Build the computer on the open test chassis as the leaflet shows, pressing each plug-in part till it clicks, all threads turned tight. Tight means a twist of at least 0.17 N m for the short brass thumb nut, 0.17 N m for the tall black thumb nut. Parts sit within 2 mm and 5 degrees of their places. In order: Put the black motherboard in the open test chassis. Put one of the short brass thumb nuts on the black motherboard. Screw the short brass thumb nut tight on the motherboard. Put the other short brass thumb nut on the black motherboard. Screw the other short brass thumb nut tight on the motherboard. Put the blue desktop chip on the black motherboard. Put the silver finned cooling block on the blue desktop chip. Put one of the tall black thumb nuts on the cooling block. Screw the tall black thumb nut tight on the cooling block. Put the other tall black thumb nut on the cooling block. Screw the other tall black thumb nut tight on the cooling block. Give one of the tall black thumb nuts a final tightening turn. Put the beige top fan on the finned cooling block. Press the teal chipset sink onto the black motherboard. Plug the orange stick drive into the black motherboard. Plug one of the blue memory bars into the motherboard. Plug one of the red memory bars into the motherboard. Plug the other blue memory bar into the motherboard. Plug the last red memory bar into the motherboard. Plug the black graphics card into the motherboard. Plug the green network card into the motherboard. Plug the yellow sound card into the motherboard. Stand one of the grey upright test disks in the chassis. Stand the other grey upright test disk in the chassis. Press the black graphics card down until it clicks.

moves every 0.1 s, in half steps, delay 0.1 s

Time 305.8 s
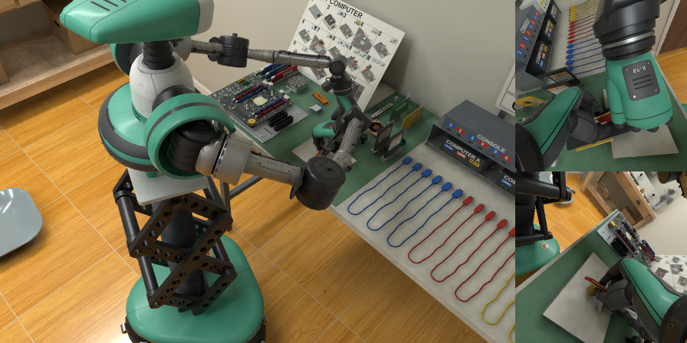C547 R547761519510599505427504568000t515542622i517551623m507545563r490543556l478542551e530693428 L560753532467594492420477556014t515473625i515431626m506457574r490460566l479461559e477702573

Lt500495500i500503500
Lt500494500i500504500
Lt500494500i500504500
Lt500495500i501504500
Lt500495500i501504500
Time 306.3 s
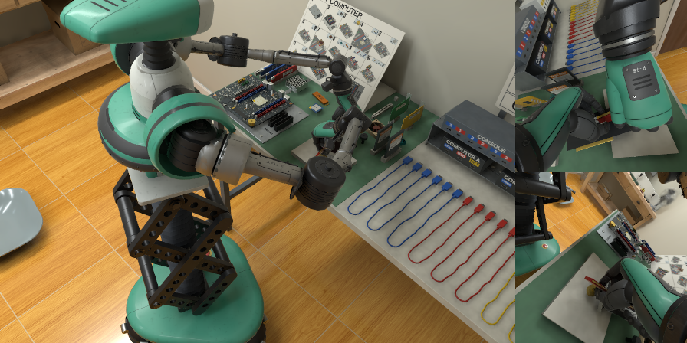C547 R547761519510599505427504568000t515542622i517551623m507545563r490543556l478542551e530693428 L560753532467594492420477556006t515467625i515435626m506457574r490460566l479461559e477702573

Lt500495500i501504500
Lt500495500i500504500
Lt500495500i500504500
Lt500495500i500504500
